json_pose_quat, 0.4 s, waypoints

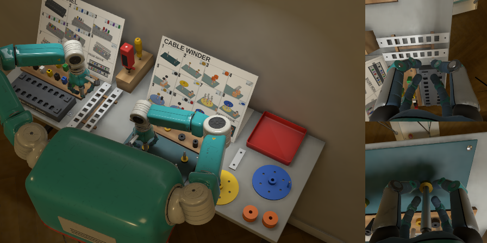R 357 48 43, 0 0 -100, 85 53 -1, 33, tips 0 -24 122, 24 0 123, 0 23 122, -23 0 122. L 410 326 185, -1 0 -100, -84 -54 1, 28, tips 0 21 123, 21 0 123, 0 -21 123, -21 0 123. Base. Camera -544 -460 1675, 53 21 -82, 37 -93 1
{"right": {"position": [0.357, 0.048, 0.043], "rotation": [0.002, -0.484, -0.875, 0.002], "gripper": 0.033, "thumb": [0.000, -0.024, 0.122], "index": [0.024, 0.000, 0.123], "middle": [0.000, 0.023, 0.122], "ring": [-0.023, 0.000, 0.122]}, "left": {"position": [0.410, 0.326, 0.185], "rotation": [0.002, 0.877, -0.480, -0.004], "gripper": 0.028, "thumb": [0.000, 0.021, 0.123], "index": [0.021, 0.000, 0.123], "middle": [0.000, -0.021, 0.123], "ring": [-0.021, 0.000, 0.123]}, "base": [0.000, 0.000, 0.000]}

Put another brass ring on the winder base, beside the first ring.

{"right": {"position": [0.367, 0.045, 0.142], "gripper": 0.037, "thumb": [0.000, -0.025, 0.123], "index": [0.025, 0.000, 0.123], "middle": [0.000, 0.025, 0.123], "ring": [-0.026, 0.000, 0.123]}, "left": {"position": [0.409, 0.326, 0.185], "gripper": 0.027, "thumb": [0.000, 0.020, 0.123]}}
